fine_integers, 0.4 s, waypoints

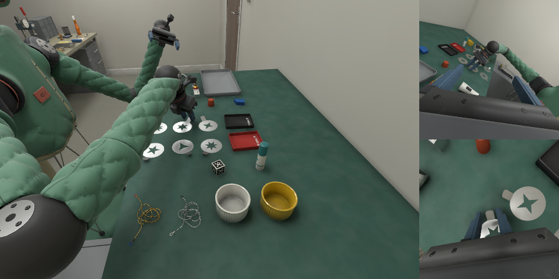R 678 -186 20, 29 29 -91, 72 -70 0, 31. L 645 135 225, -2 -100 -9, -93 -1 38, 110. Camera 589 -881 471, 19 75 -63, 97 -26 -1
67849,-18590,2035,-26949,-11366,-5764,3147,64512,13540,22512,14315,-9859,8713,11000

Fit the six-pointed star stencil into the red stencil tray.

67849,-18516,1738,-26939,-11360,-5754,47,64500,13565,22514,14319,-9847,8710,11000
